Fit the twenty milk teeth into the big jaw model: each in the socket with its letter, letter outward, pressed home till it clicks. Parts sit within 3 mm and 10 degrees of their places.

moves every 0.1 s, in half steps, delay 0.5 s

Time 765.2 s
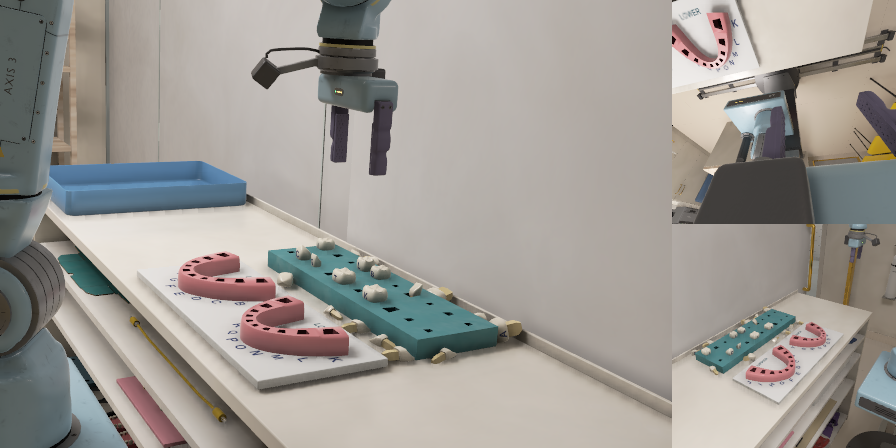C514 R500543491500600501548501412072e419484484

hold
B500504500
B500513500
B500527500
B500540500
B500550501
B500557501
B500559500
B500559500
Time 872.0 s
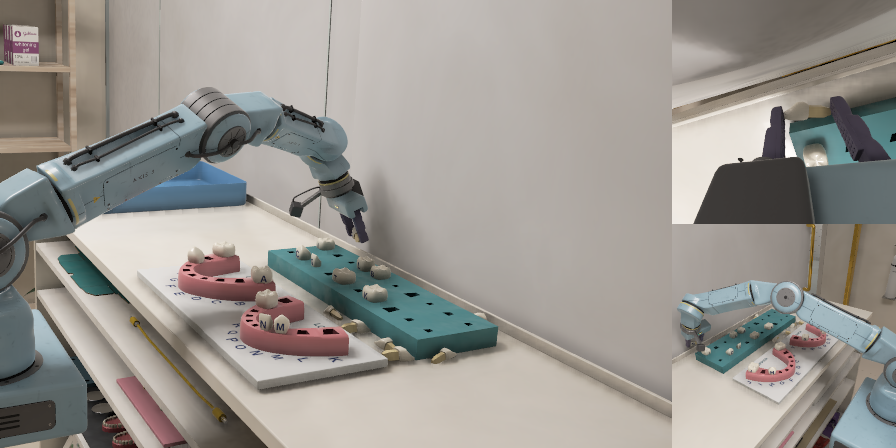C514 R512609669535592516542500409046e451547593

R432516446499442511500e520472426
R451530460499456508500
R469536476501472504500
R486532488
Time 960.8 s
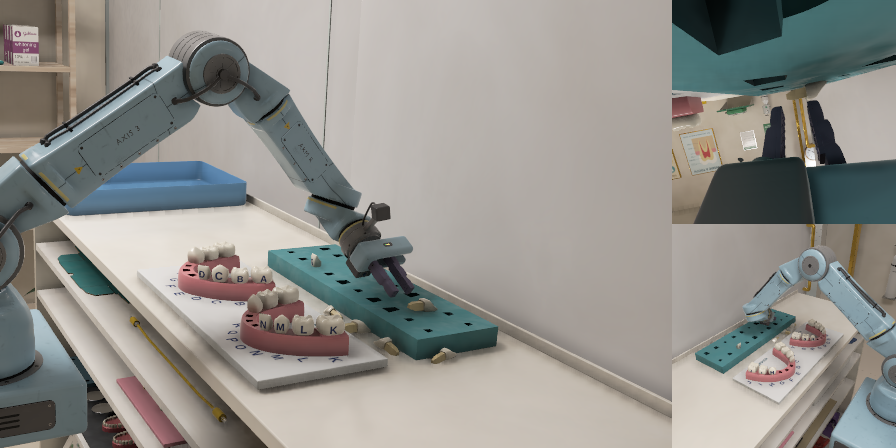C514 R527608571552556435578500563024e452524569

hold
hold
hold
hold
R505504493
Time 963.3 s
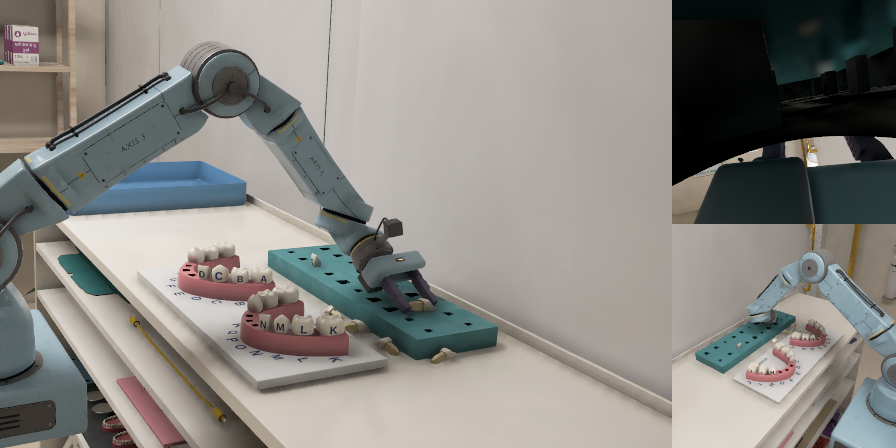C514 R532612566551556435579499562047e457527566

R500494500
hold
hold
hold
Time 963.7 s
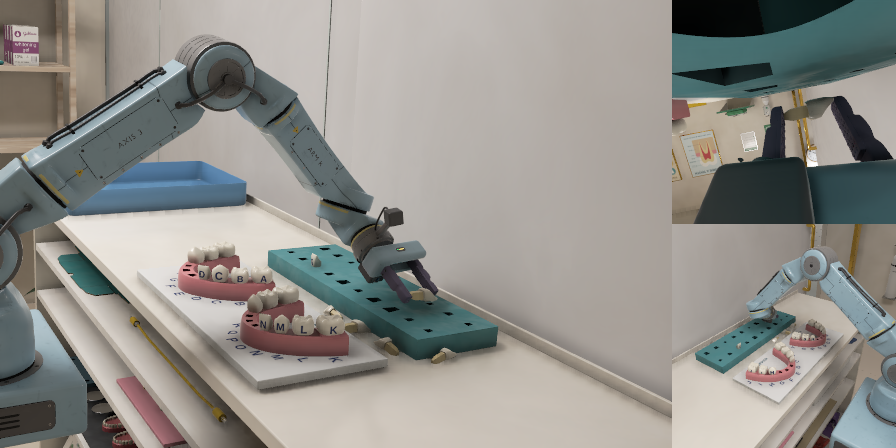C514 R532606566551556435579499562047e454524565

R501498504514510489500
R501494512529522475500
R501496517543534461500
R503500523556546451500
R503502523563552448500
R501502524563554451500e504496482
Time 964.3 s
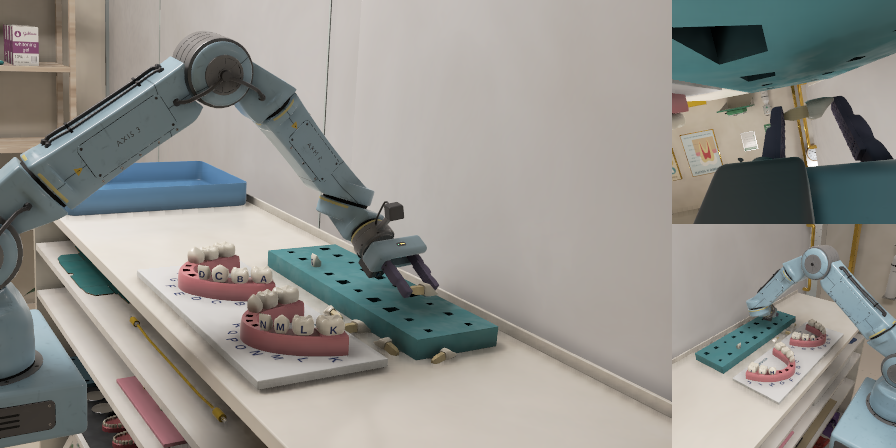C514 R532606566551556435579498561047e454524565

R500502526563554451500e505496481
R501502524563556453500
R501502524562558456500
R501502524564560458500
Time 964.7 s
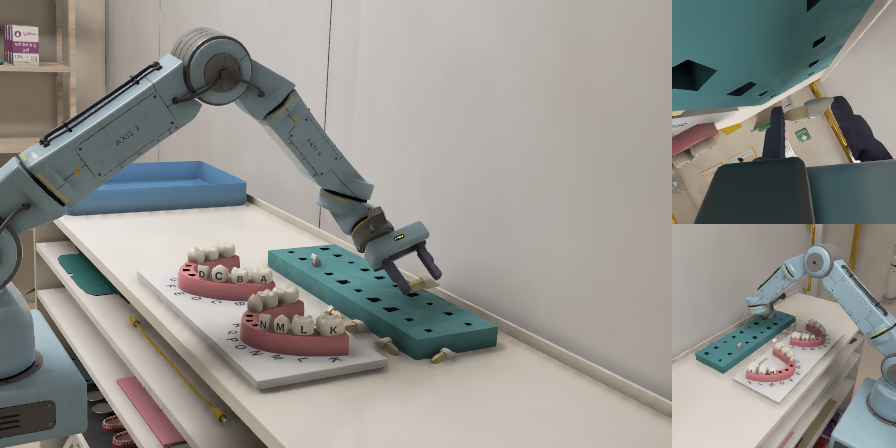C514 R532605570552561441585462535047e454523563

R503502526563560461500
R503500526564560462500
R503504523564562465500
R500506523562562469500
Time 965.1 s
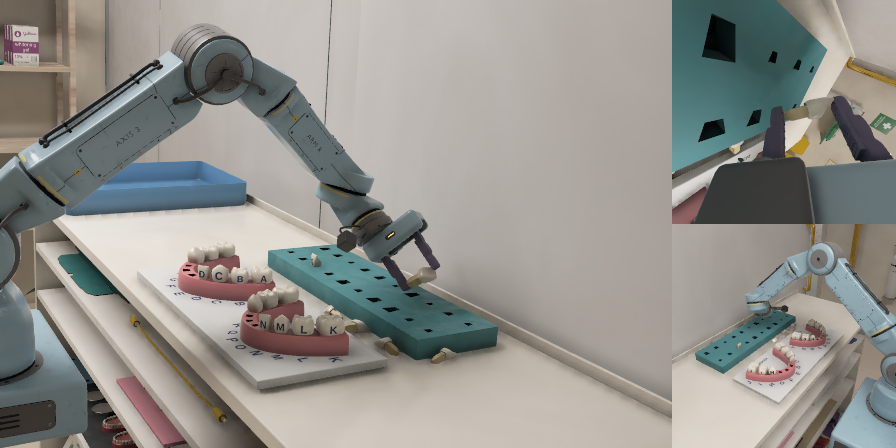C514 R533605576553569451563429468047e455522559

R500510523557560473500e509506488
R500514520550552476500
R503520513538538483500
R501522507521520491500
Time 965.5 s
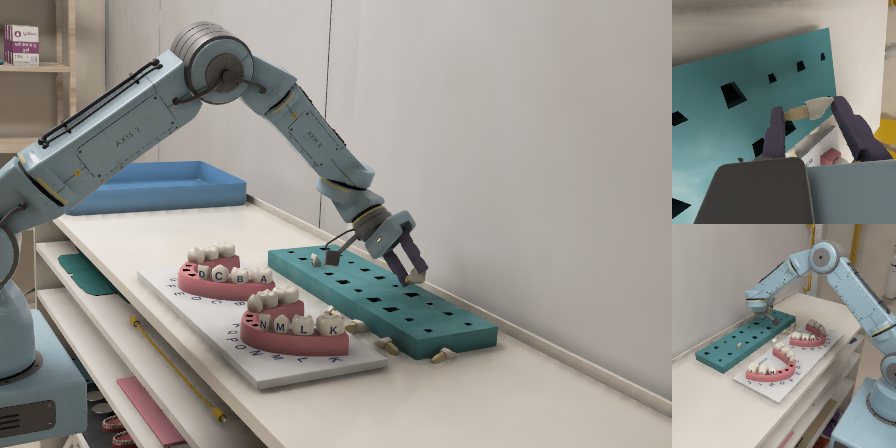C514 R533606581554574459522441423047e455521558

R500520503509508495500
hold
hold
hold
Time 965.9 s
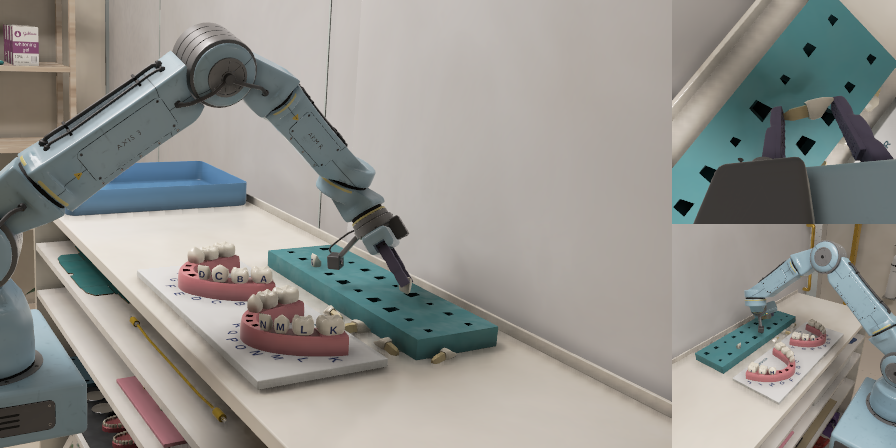C514 R533608586554578469471483406047e457523556

R500500500500502500510
hold
hold
hold
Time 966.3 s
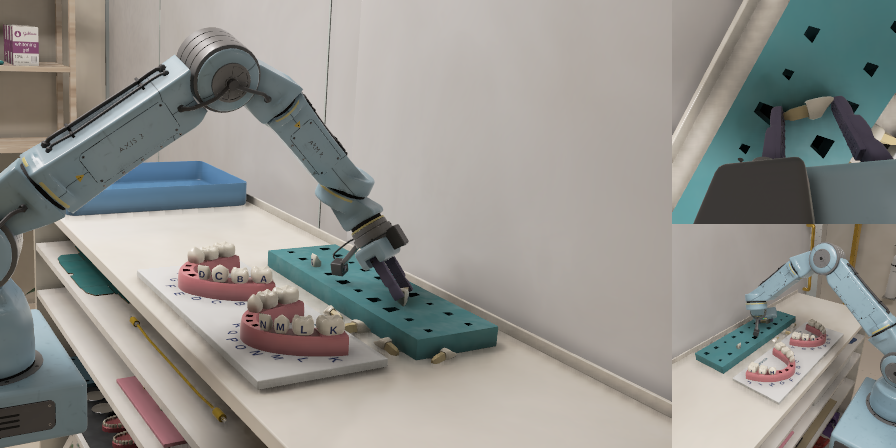C514 R533611586555578471465490407047e457524556

R495492504
R486478511
R483470511499496506500
R490474503500488516500
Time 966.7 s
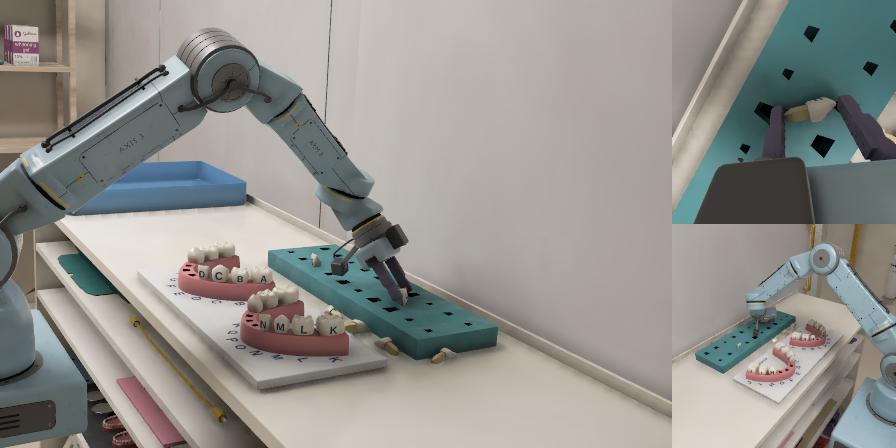C514 R533611586555578470464490407057e457524556

R494484489499480528500
R492496483500470538500e522508440
R491502482502462544500e528518432
R491504479504458548500e529522437
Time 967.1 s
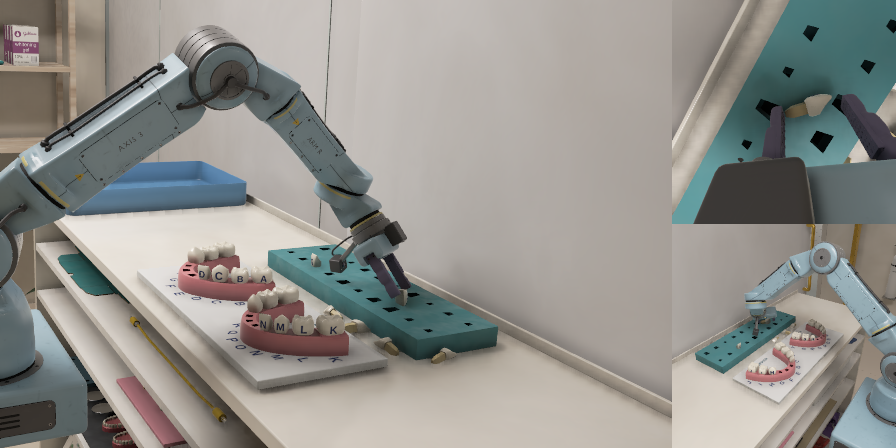C514 R532609587555578470464490407057e456522556

R488502481509456547500e527526441
R490504480512450541500e526528439
R490502477518444536500e524530433
R490500477527440527500e520530421
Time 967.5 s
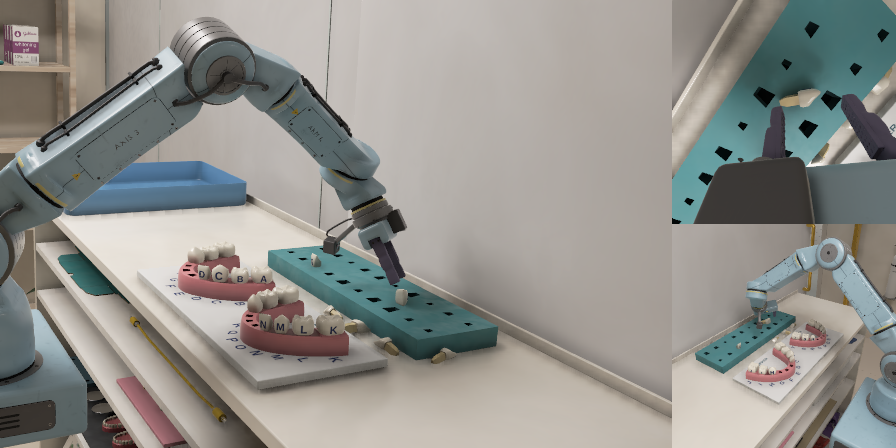C514 R529606586540589478485483403057e458522545

R492500476534436517500
R494500477538436500500
R494500477540438486500
R496498478540444474500
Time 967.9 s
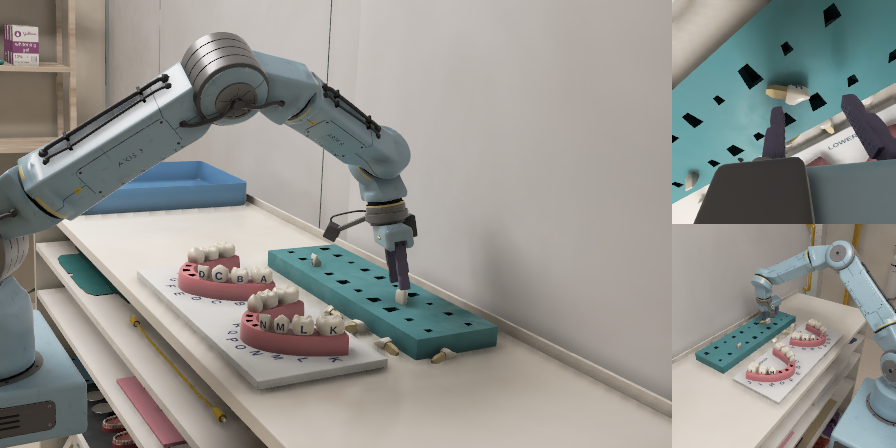C514 R527606582513599494524491403057e464527532

R498496481540448464500e486540384
R498496481536454459500e484550388
R499496483532462460500
R499496493525472467500
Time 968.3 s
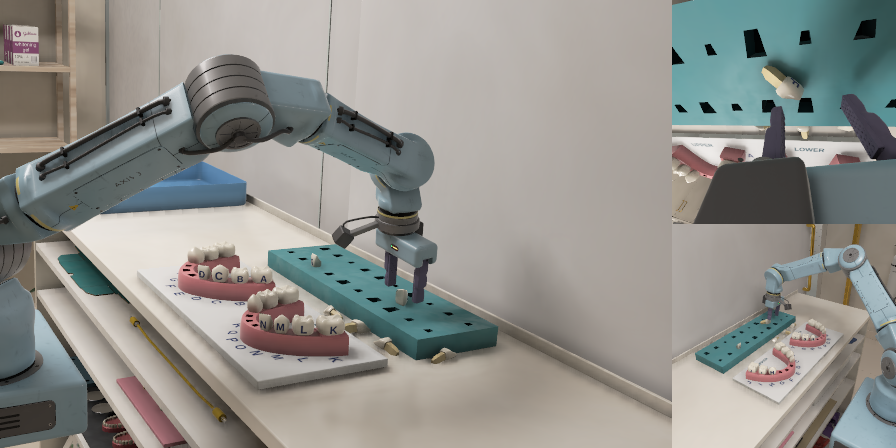C514 R525606577501597523566516426057e465533511

R502500499519482475500
R504504512510490487500
R506506521
R505504516
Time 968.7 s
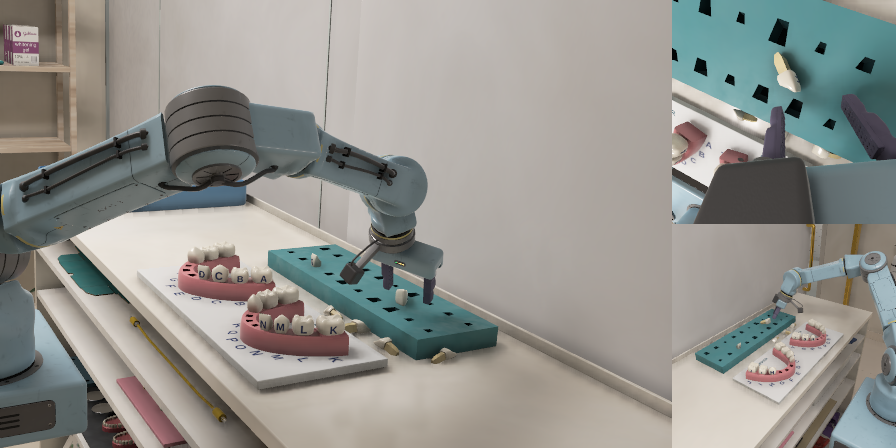C514 R525605573512585551591511460057e461543489

R501502507
hold
hold
hold
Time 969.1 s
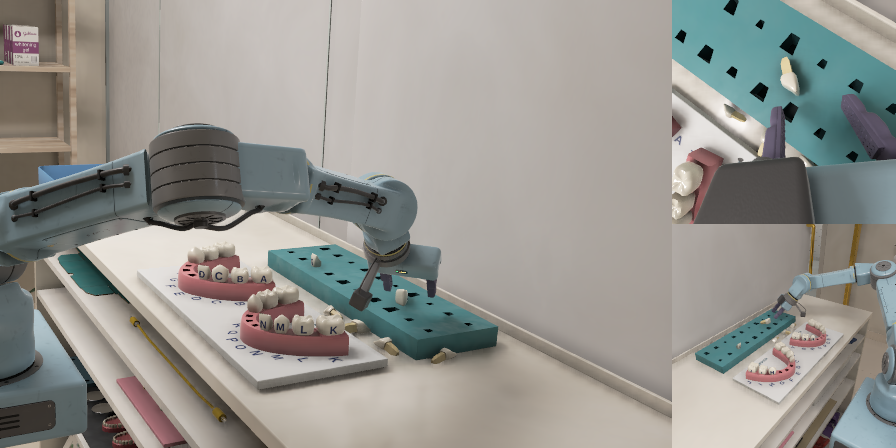C514 R525605573517577562596501472057e461548483

R500500500500500500469
hold
hold
hold
hold
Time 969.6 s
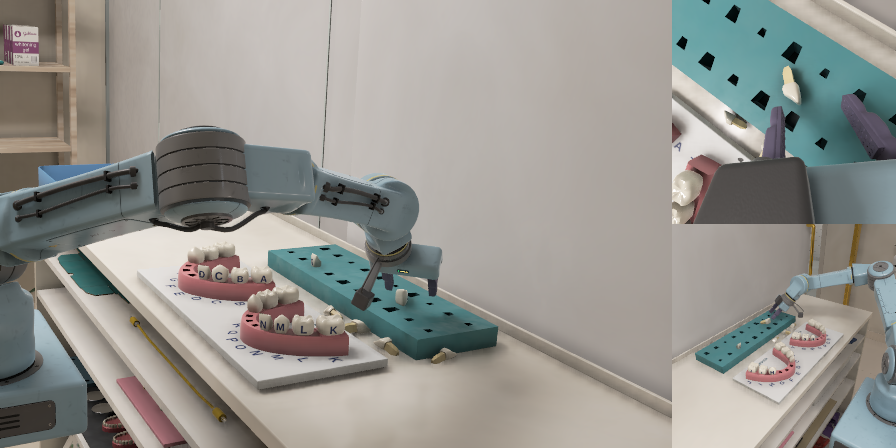C514 R526606575517577562596501472057e462548485

hold
R500502500
R502512506502496499500
R504522515502494499500
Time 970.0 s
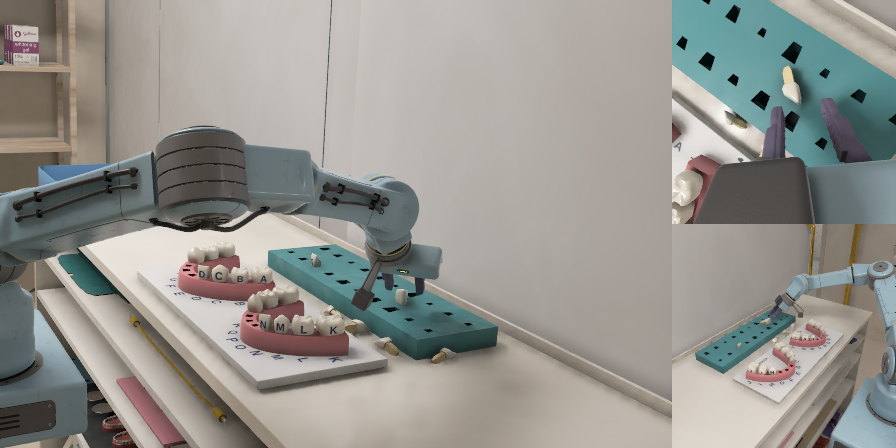C514 R526605575517577562596501472026e462548485

R505524519503494500500
R504520518
R504516512500498500500
R503512510
R502506506
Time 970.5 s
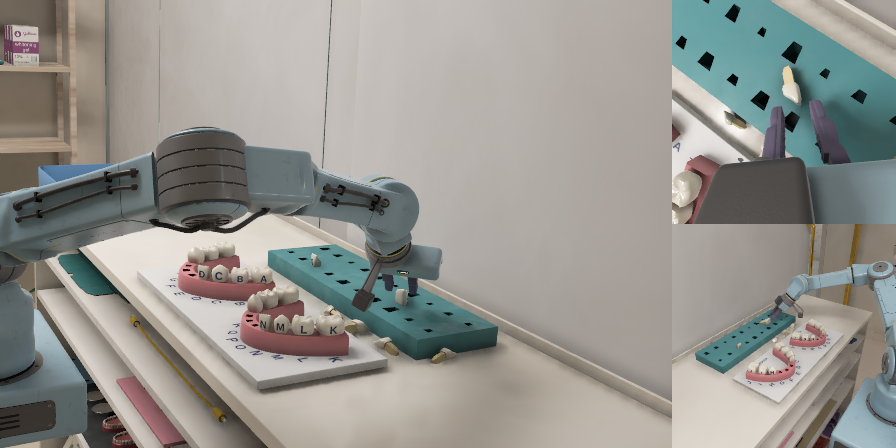C514 R526607576516576563597501474026e463551485

hold
hold
R500500500500500500474
hold
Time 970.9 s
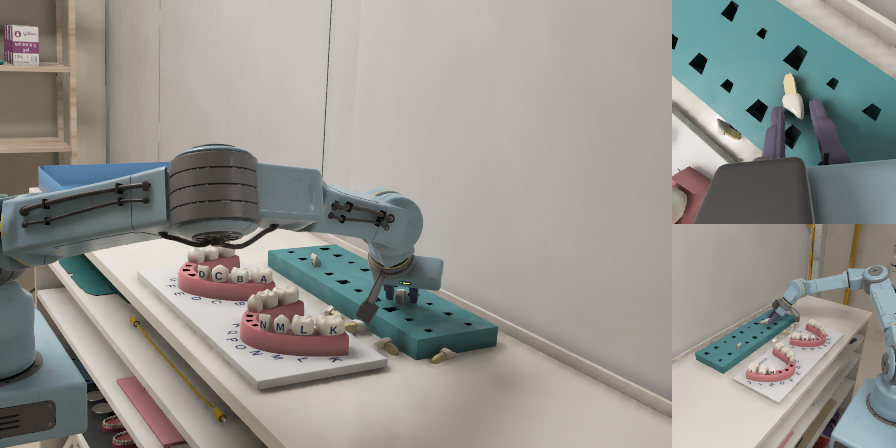C514 R527611579514576564597501476026e466554488

hold
hold
hold
hold
R500498500
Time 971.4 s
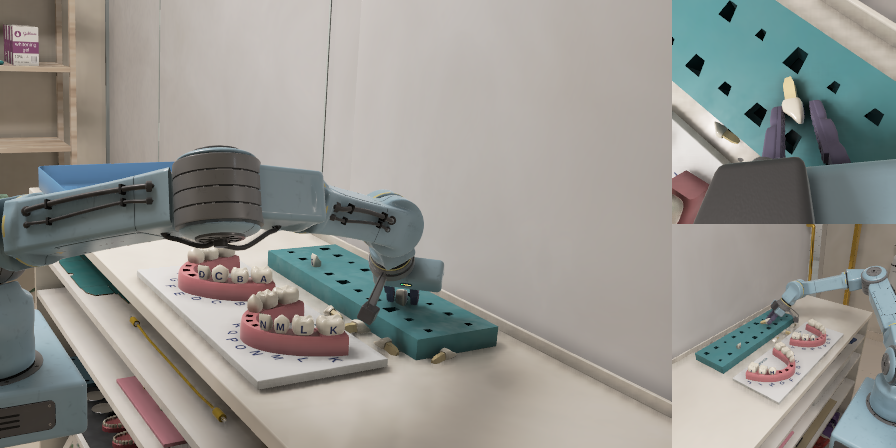C514 R527612580515576564597501476026e466554488

R500480500
R498456501501502502500
R484432505503510510500
R462424510504524525500
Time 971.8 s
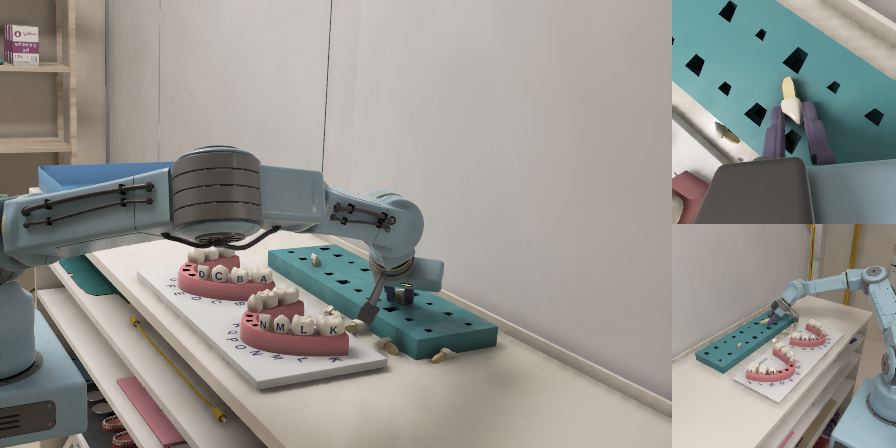C514 R527612580515576564597501476018e466554488

R434440516507542545500e462414510
R412470523510556561500
R397488527509566569500
R390496528507570573500
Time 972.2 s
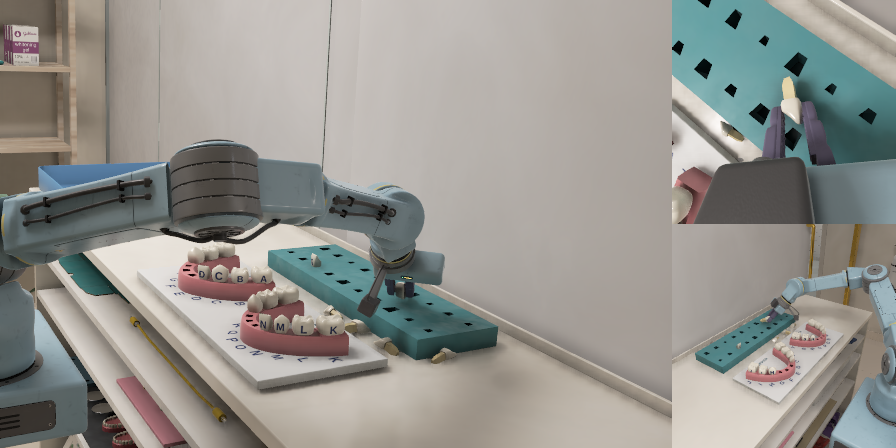C514 R527607580514576564597502476018e465551488

R388500529505572575500
R385502529503576579500
R384500530502576580500
R385500529499574580500
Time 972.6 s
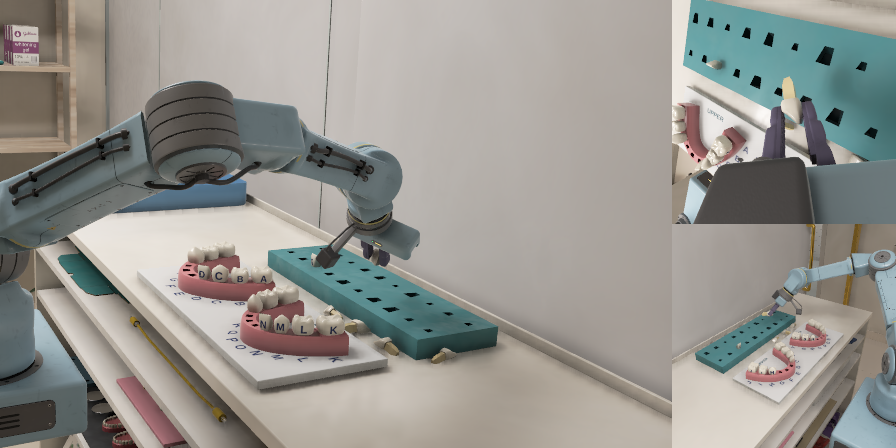C514 R514595583510576564581531450018e458535490

R384502530496576579500
R385500529494574576500
R387500528492572575500
R397504527493566569500
